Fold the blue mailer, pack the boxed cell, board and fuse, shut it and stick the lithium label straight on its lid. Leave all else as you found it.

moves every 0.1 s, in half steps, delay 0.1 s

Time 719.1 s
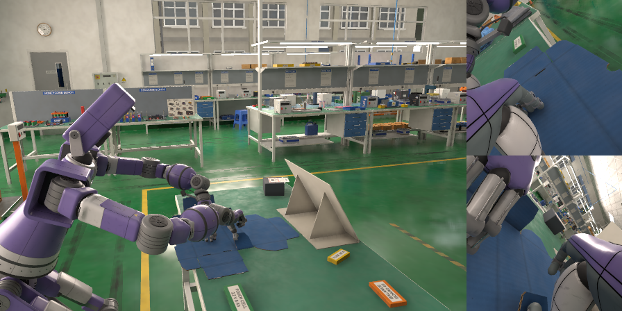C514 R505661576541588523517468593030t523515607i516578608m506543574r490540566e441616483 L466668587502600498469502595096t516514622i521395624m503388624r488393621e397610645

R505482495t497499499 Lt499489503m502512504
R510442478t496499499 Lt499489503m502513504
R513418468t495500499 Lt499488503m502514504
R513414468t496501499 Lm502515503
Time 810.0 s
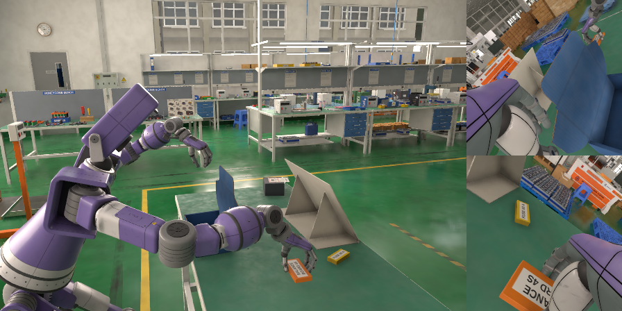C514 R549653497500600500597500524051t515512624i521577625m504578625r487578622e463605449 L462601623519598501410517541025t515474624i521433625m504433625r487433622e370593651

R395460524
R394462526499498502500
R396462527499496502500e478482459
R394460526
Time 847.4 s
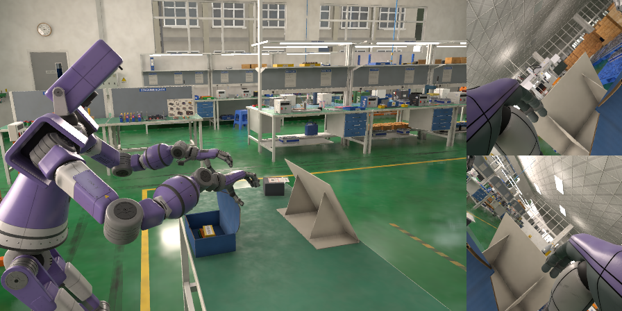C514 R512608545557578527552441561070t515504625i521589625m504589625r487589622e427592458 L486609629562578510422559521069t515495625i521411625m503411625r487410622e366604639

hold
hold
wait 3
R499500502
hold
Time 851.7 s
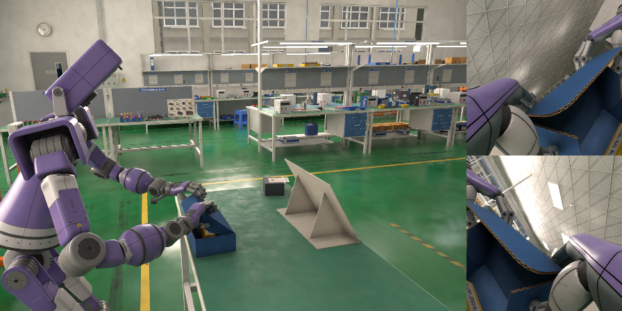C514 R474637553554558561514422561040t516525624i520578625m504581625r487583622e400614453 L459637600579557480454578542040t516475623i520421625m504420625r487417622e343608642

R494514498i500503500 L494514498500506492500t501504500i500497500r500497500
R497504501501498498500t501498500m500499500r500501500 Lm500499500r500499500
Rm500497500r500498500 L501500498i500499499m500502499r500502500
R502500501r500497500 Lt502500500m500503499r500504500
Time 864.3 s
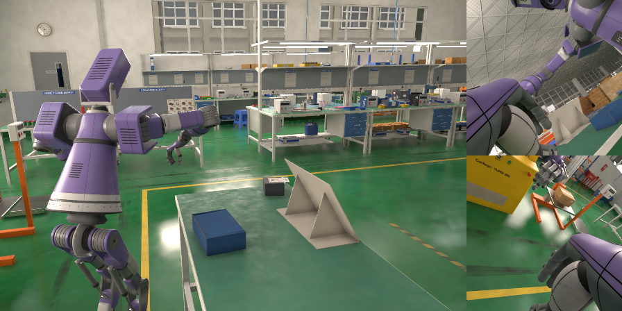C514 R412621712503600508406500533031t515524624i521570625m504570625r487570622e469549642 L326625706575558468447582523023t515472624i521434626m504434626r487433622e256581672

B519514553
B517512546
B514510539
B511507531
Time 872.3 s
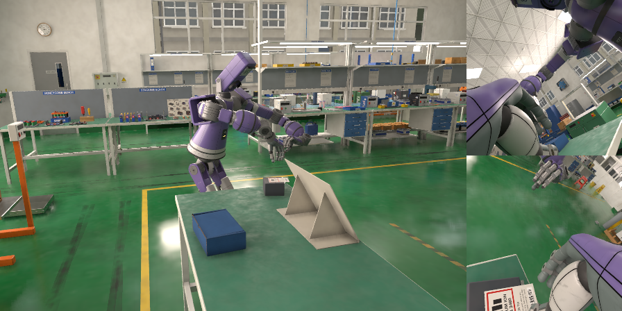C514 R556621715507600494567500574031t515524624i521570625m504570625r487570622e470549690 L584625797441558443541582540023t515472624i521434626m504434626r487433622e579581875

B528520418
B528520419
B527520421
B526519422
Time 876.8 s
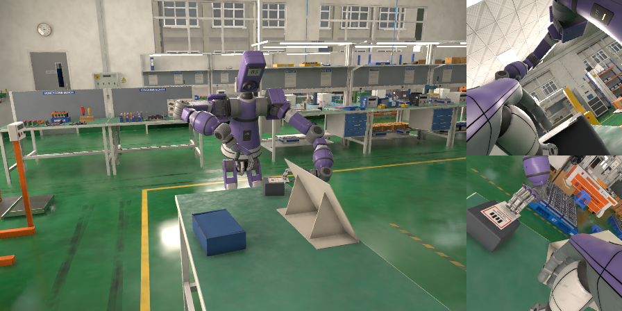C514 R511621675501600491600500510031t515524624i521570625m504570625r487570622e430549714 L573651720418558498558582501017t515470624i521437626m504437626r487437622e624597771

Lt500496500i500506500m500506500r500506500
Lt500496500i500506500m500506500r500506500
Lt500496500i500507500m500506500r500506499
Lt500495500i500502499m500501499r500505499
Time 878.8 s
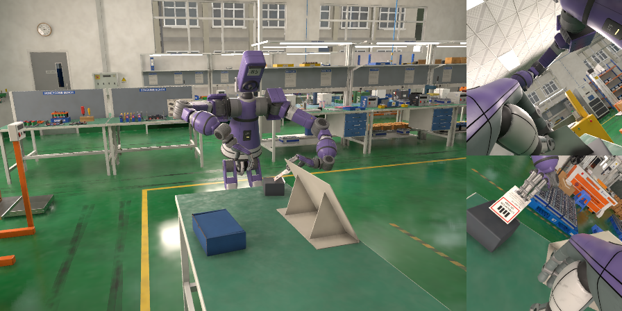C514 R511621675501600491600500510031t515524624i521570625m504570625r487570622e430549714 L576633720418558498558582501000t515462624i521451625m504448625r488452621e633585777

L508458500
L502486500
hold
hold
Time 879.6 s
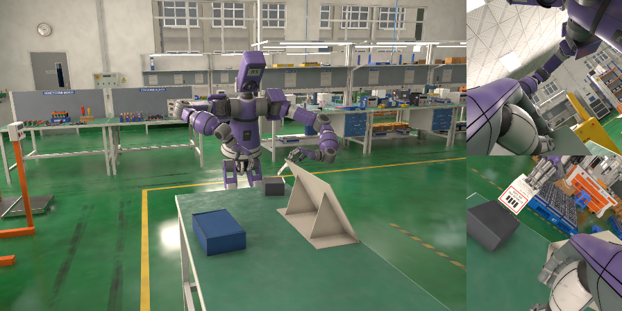C514 R511621675501600491599500510031t515524624i521570625m504570625r487570622e430549714 L578624720418558498557582502000t515462624i521451625m504448625r488452621e636581781

B491491529
L500500500 B488489538
B486487546
B484485552
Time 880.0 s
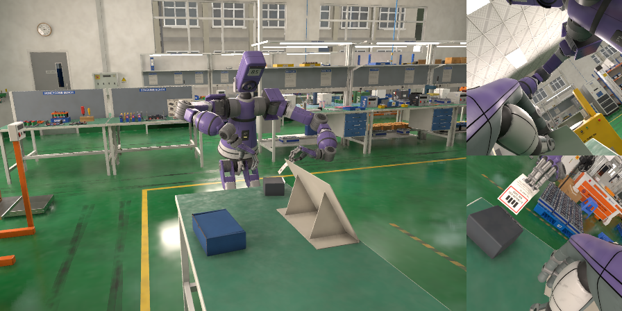C514 R518621678501600492598500519031t515524624i521570625m504570625r487570622e434549709 L581624729419558491557582506000t515462624i521451625m504448625r488452621e633581794

Lt501492497i500501499m501504498 B482483559
B481481565
B480480569
B478478575
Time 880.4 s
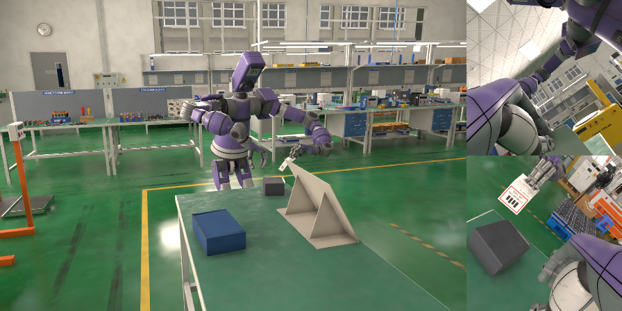C514 R530621686503600492593500536031t515524624i521570625m504570625r487570622e442549701 L584624746422558477555582516000t515462624i521451625m504449625r488452621e624581819

B477477577
B477477579
B476476582
B476476582
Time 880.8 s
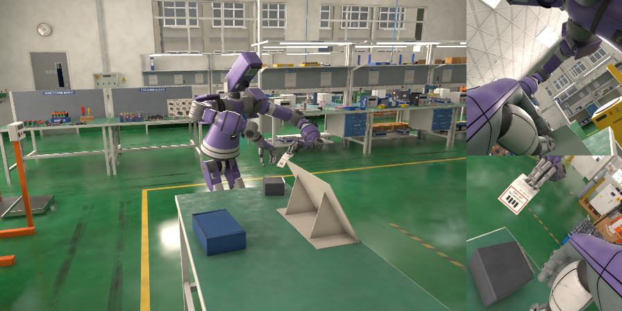C514 R545621699505600493583500556031t515524624i521570625m504570625r487570622e455549694 L583624771429558459550582529000t515462624i521451625m504449625r488452621e605581851

B476476582
B476476580
B477477577
B478478576
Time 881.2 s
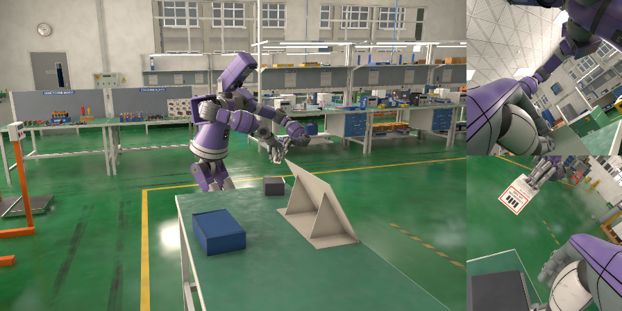C514 R556621716506600494566500575031t515524624i521570625m504570625r487570622e471549689 L575624795441558443541582540000t515462624i521451625m504449625r488452621e577581878

B480480571
B481481566
B482482560
B483484554
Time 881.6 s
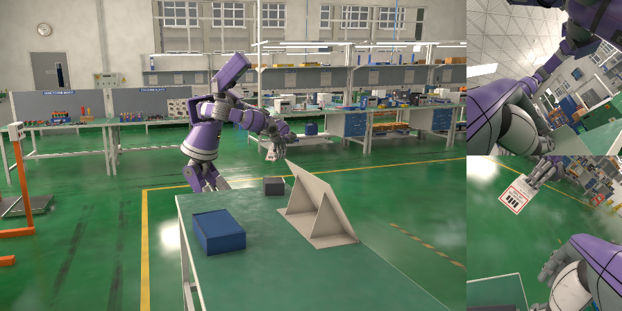C514 R563621733507600496549500587031t515524624i521570625m504570625r487570622e485549688 L565624814455558432532582548000t515462624i521451625m504449625r488452621e548581895

B486487545
B488490539
B491492531
B494494521
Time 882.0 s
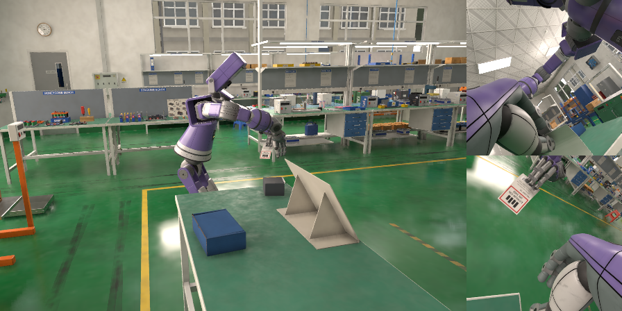C514 R565621745508600497535500594031t515524624i521570625m504570625r487570622e495549689 L555624825465558426524582552000t515462624i521451625m504449625r488452621e527581904

B496496513
B498498506
B496500505
B492500511
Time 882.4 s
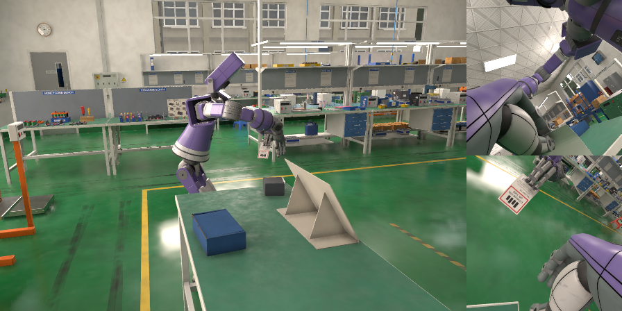C514 R565621748508600497531500595031t515524624i521570625m504570625r487570622e498549690 L551624828469558424522582553000t515462624i521451625m504449625r488452621e520581905

B486500520
B480499528
B474499536
B469499543
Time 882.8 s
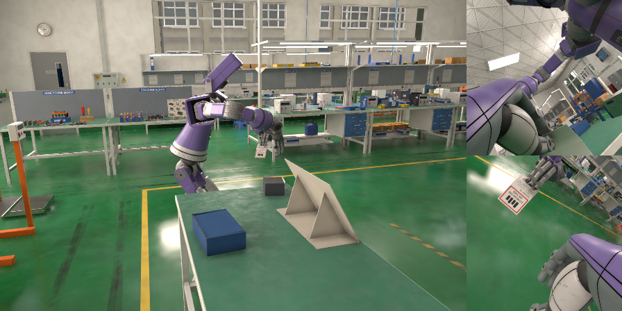C514 R563621756508600498526500597031t515524624i521570625m504570625r487570622e498549693 L545624834473558423519582554000t515462624i521451625m504449625r488452621e509581910

B465498549
B461497555
B458497561
B453497567
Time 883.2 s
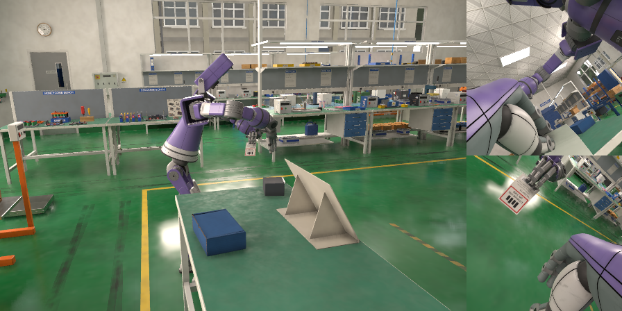C514 R554621774508600499511500599031t515524624i521570625m504570625r487570622e499549703 L525624849484557420511582556000t515462624i521451625m504449625r488452621e478581918

B450497570
B447496574
B445495579
B445495579
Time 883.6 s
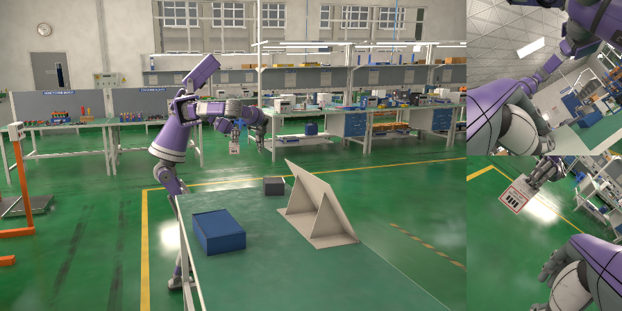C514 R537621798508600500490500599031t515524624i521570625m504570625r487570622e498549717 L492624866502557418498582557000t515462624i521451625m504449625r488452621e431581923

B443495580
B442495581
B441495584
B442495583
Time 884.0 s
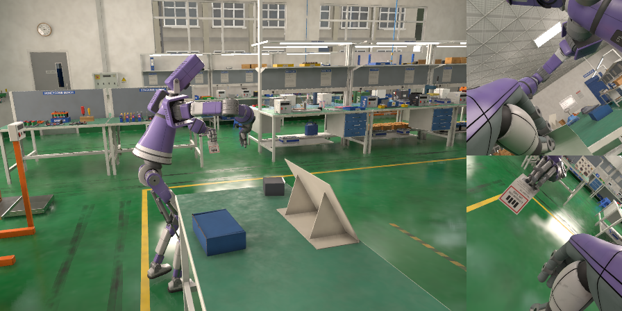C514 R511621820508600503466500594031t515524624i521570625m504570625r487570622e493549732 L451624874522557421485582555000t515462624i521451625m504449625r488452621e378581915

B442495582
B445496578
B447496576
B450496571
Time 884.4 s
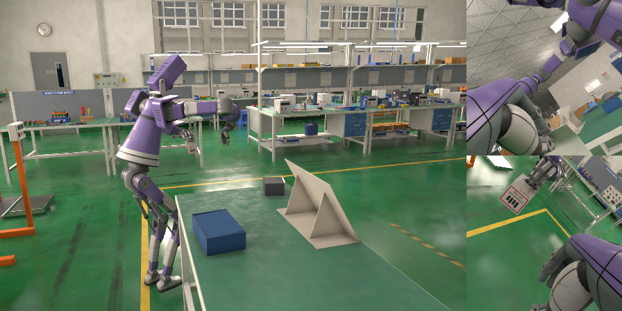C514 R480621835507600505444500583031t515524624i521570625m504570625r487570622e485549745 L408624873541558429471582550000t515462624i521451625m504449625r488452621e328581895

B453496566
B457497562
B460498557
B463498552
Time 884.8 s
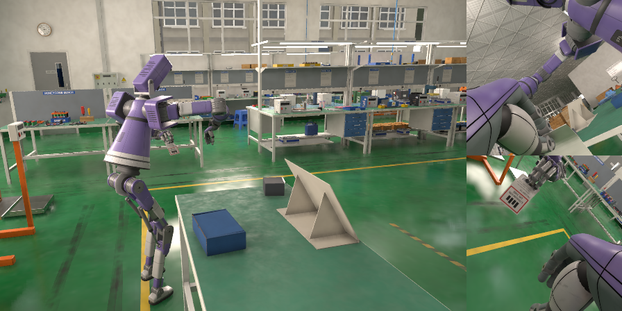C514 R452621841506600506428500569031t515524624i521570625m504570625r487570622e475549755 L374624863554558439462582543000t515462624i521451625m504449625r488452621e291581869

B468498545
B474499537
B480499529
B485500522
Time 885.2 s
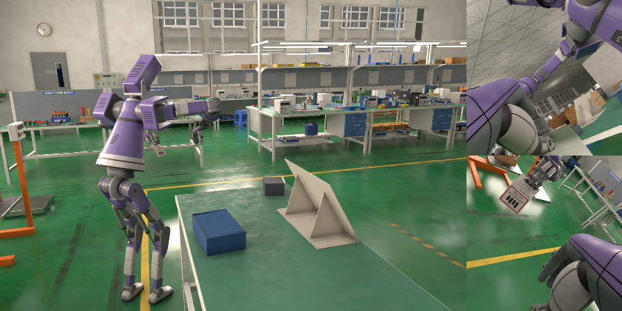C514 R433621842505600507419500559031t515524624i521570625m504570625r487570622e468549760 L352624853562558447456582537000t515462624i521451625m504449625r488452621e270581847

B490500515
B495500507
B496499503
B491498505
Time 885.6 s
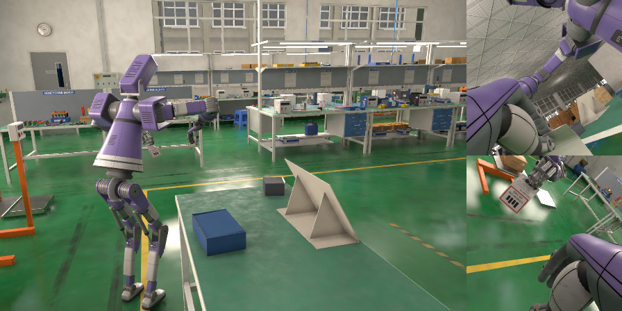C514 R426621842505600507416500555031t515524624i521570625m504570625r487570622e465549762 L345624849565558450454582535000t515462624i521451625m504449625r488452621e263581839

B483496509
B474494514
B466492519
B460490523
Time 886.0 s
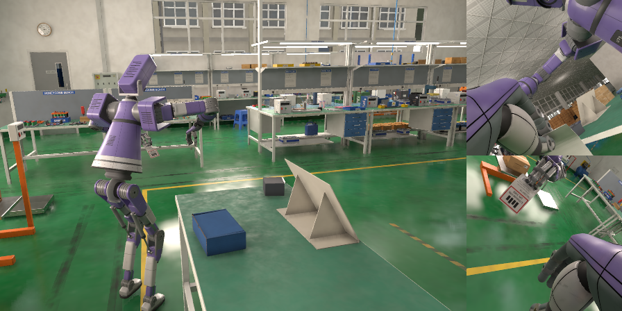C514 R422621838505600507415500552031t515524624i521570625m504570625r487570622e464549758 L342624843566557452454582534000t515462624i521451625m504449625r488452621e259581830

B453488527
B449487530
B444486532
B440484534
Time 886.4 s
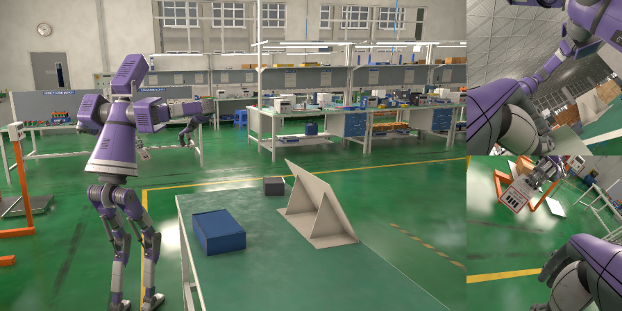C514 R411621824504600507411500545031t515524624i521570625m504570625r487570622e459549748 L330624823570557457451582530000t515462624i521451625m504449625r488452621e249581803

B436483537
B434483538
B432482539
B433482539
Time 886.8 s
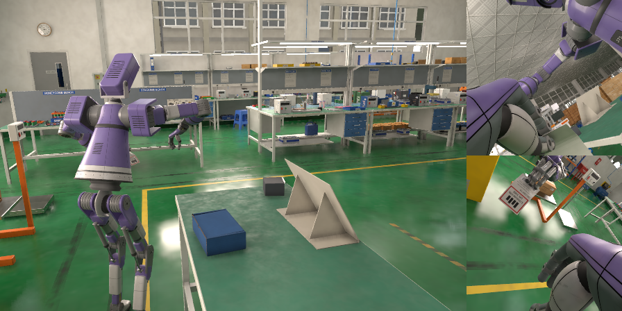C514 R398621803503600508406500535031t515524624i521570625m504570625r487570622e453549732 L318624793574557465448582524000t515462624i521451625m504449625r488452621e239581765

B433482539
B433482538
B435483537
B438484535
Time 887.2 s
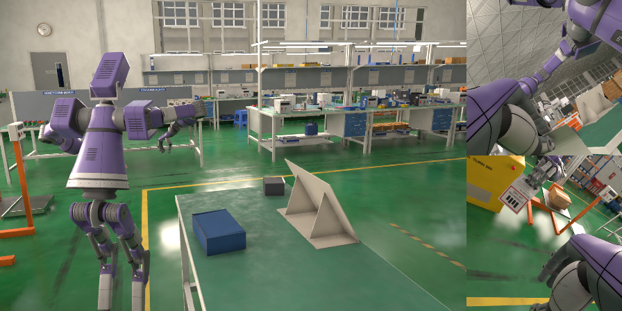C514 R386621779502600508403500524031t515524624i521570625m504570625r487570622e450549715 L308624759578557474445582518000t515462624i521451625m504449625r488452621e233581722

B442485534
B448486530
B453488528
B459490524
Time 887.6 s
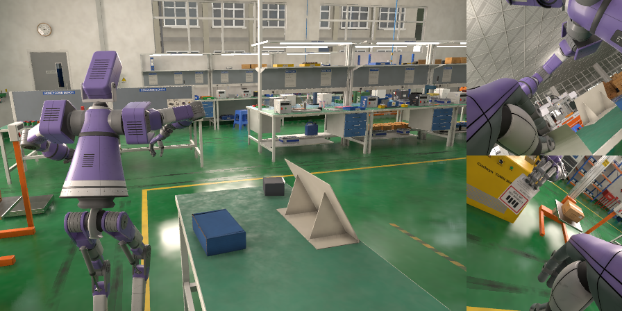C514 R379621757502600509401500514031t515524624i521570625m504570625r487570622e448549700 L303624730580558482444582513000t515462624i521451625m504449625r488452621e232581685

B465491520
Lt502492498 B472493515
B480495511
B488497507
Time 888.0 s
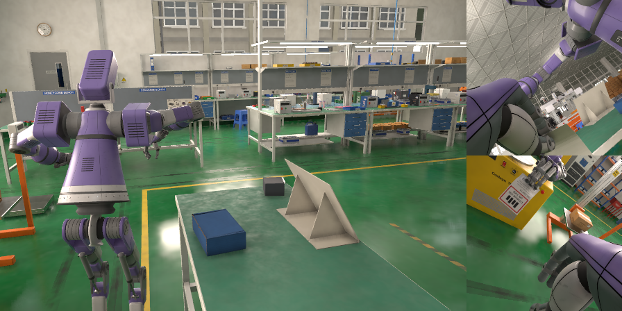C514 R375621743501600509400500508031t515524624i521570625m504570625r487570622e448549691 L301624711581558487443582509000t515462624i521451625m504449625r488452621e233581663

hold
B498499496
B496498488
B493496480
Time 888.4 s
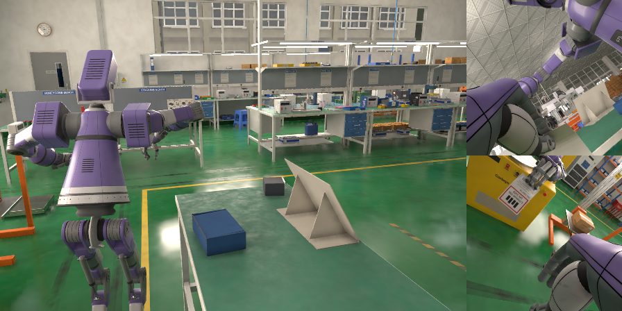C514 R375621741501600509400500507031t515524624i521570625m504570625r487570622e449549689 L301624708581557488443582508000t515461624i521451625m504449625r488452621e234581658

B490493472
B487491464
B484490458
B481488452
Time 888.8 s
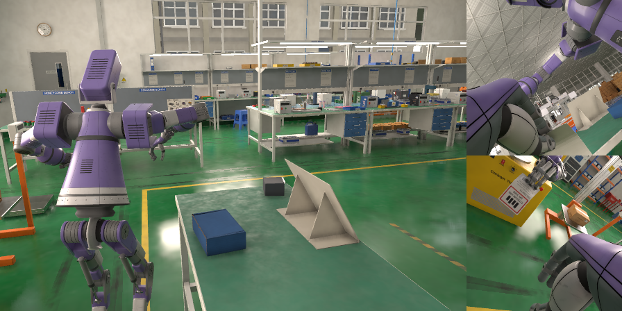C514 R388621734502600509401500515031t515524624i521570625m504570625r487570622e457549676 L312624708580557481444582513000t515461624i521451625m504449625r488452621e241581664

B479487446
B477486439
B476485434
B474484429
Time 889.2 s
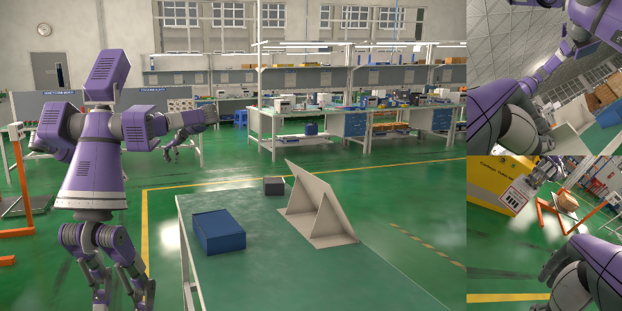C514 R409621720503600508404500529031t515524624i521570625m504570625r487570622e471549649 L330624704576557470446582521000t515461624i521451625m504449625r488452621e256581672

B472483425
B471483422
B470482421
B469482419
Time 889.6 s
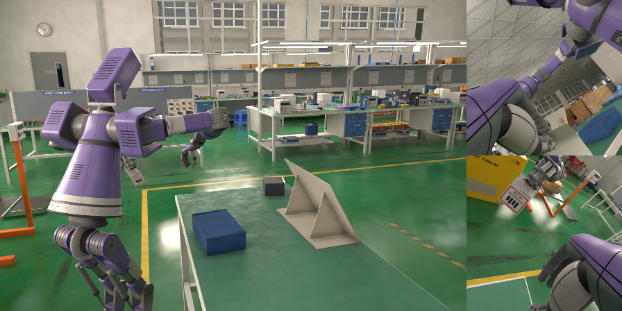C514 R442621689505600508414500552031t515524624i521570625m504570625r487570622e483549609 L361624693566558452453582533000t515461624i521451625m504449625r488452621e279581680

B468481416
B468481416
B469482418
B470483420
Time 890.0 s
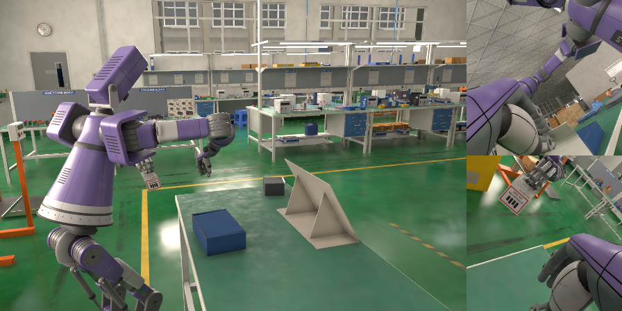C514 R465621649506600506430500571031t515524624i521570625m504570625r487570622e486549562 L388624674552558437463582544000t515461624i521450625m504449625r488452621e305581681

B471483421
B472483424
B473483428
B474484431
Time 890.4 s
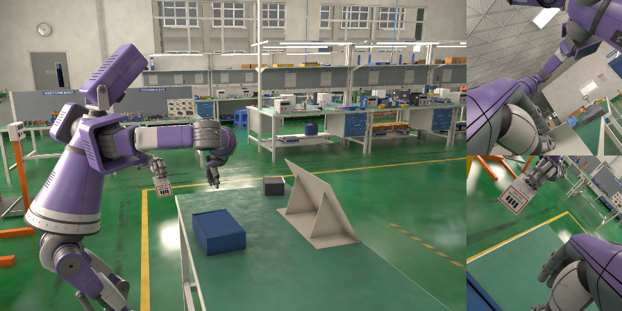C514 R478621608508600505449500586031t515524624i521570625m504570625r487570622e477549519 L408624650536558427474582552000t515461624i521450625m504449625r488452621e330581677

B477486438
B479487444
B481488448
B484490456
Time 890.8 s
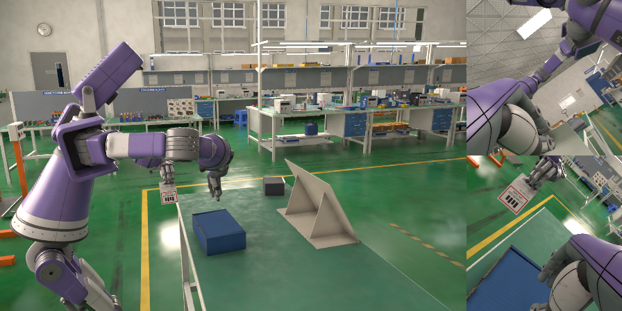C514 R480621573508600503467500594031t515524624i521570625m504570625r487570622e462549485 L421624628521558421485582556000t515461624i521450625m504449625r488452621e349581670

B486491462
B489492469
B492494477
B494496485
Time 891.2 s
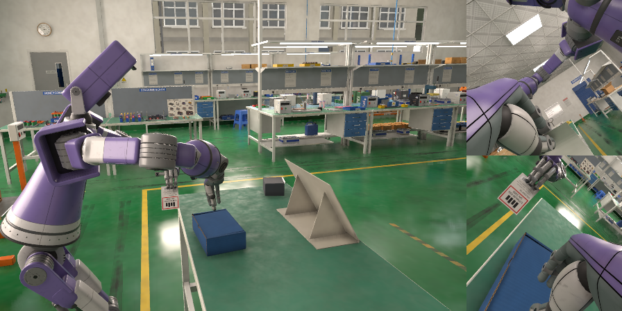C514 R479621552509600502478500598031t515524624i521570625m504570625r487570622e450549466 L426624613512558419492582557000t516461624i521450625m504449625r488452621e359581663

B497498493
hold
hold
hold
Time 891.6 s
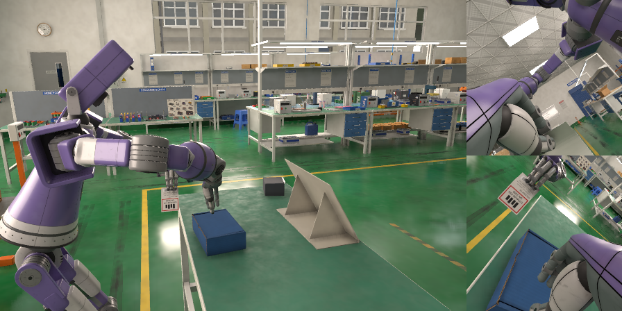C514 R478621546509600502481500598031t515524624i521570625m504570625r487570622e447549462 L427624609509558419493582557000t516461624i521450625m504449625r488452621e362581661

hold
hold
hold
Le492514497
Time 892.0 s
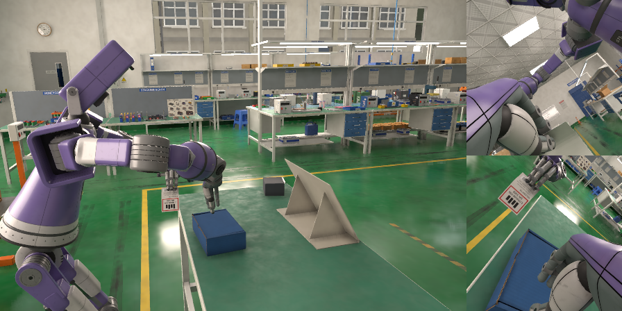C514 R478621547509600502481500598031t515524624i521570625m504570625r487570622e447549462 L427624609510558419493582557000t516461624i521450625m504449625r488452621e362581661

Le487524493
Le486528491
Le487528489
Le489528490
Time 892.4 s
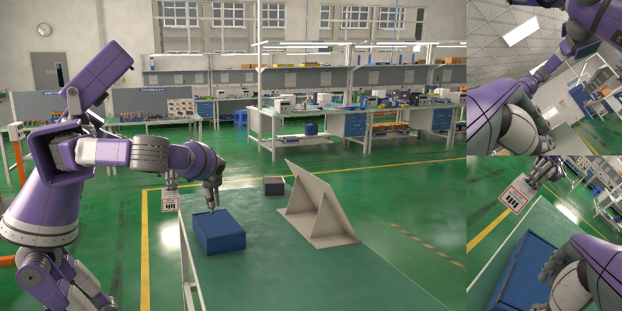C514 R478621547509600502481500598031t515524624i521570625m504570625r487570622e447549462 L427624609510558419493582557000t516461624i521450626m504449625r488452621e360585660

Le489528490
Le489530488
R518512502497496501500 L522488486500488500500
R547530506490490503500 L557470465500468500500
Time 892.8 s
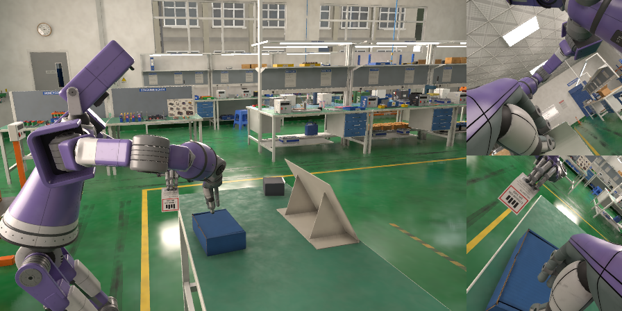C514 R478621547509600501481500598031t515524624i521570625m504570625r487570622e447549462 L427624609510558419493582557000t516461624i521450626m504449625r488452621e357591658

R562542509487486506500 L580458454500456500500
R568546511487484506500 L587452450498450499500
R559540508488486504500 L587452450498450499500
R544528507490488503500e516522569 L586454449500450500500t500493498
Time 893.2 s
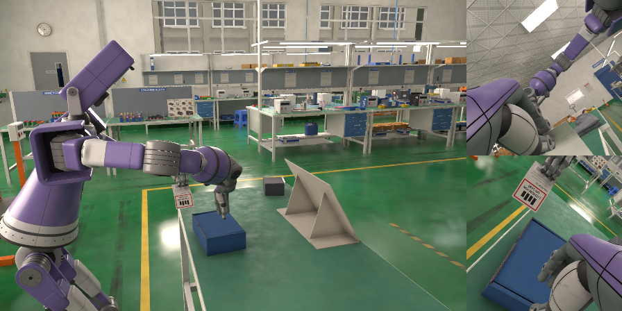C514 R490629548505600494471507596031t515524624i521570625m504570625r487570622e453556475 L443616601532558425477582553000t516461624i521450626m504449625r488452621e355591658

R527516503 L584454449501446498500
R512508502498498499500 L580458452501442498500
L579464462500440500500
L586466473500438500500
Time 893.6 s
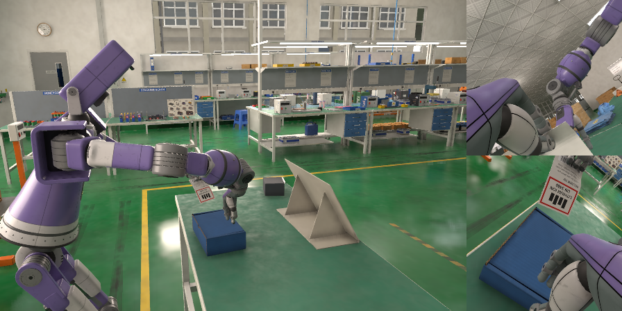C514 R496633549503599490466510593031t515524624i521570625m504570625r487570622e455559485 L462607591558558443459582541000t515461624i521450626m504449625r488452621e358593656

L582476484501436498500
L569492490501436498500e556540456
L546520484500436500500e546562436
L524542473500436500500e535584406
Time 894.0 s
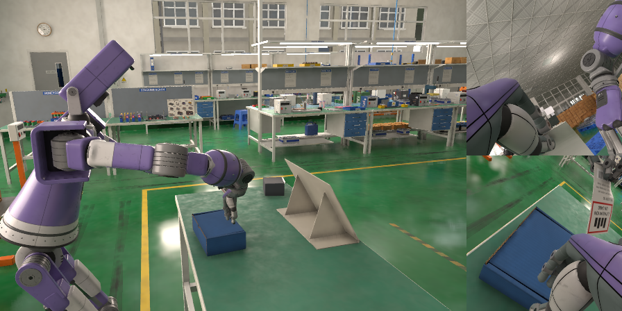C514 R496633549504599490466511593031t515524624i521570625m504570625r487570622e455559485 L480602588578557474445582518000t515461624i521450626m504449625r488452621e369599650

L504568459502438501500e521598380
L489588447502438501500e508598361
L482586447502446501500e502576367
L485564457503460499500e501546394
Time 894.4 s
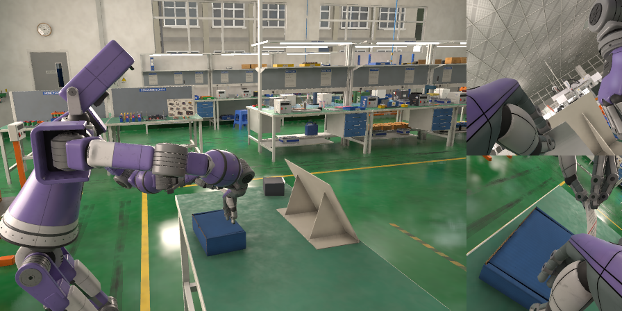C514 R496634549504599490466511593031t515524624i521570625m504570625r487570622e455559485 L482615582581558512443582491000t515461624i521450626m504449625r488452621e374618626

L491540471503476499500e502524433
L496518488500490500500e502510471
Le500502494
hold
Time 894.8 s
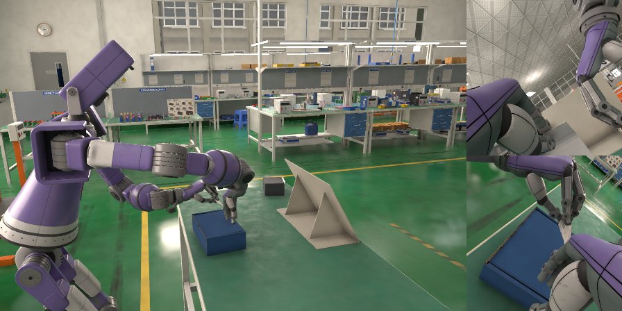C514 R496633549504599490466510593031t515524624i521570625m504570625r487570622e455559485 L480624577577557528447582480000t515461624i521450626m504449625r488452621e374624611

hold
L501506498
L501518498
L501526498
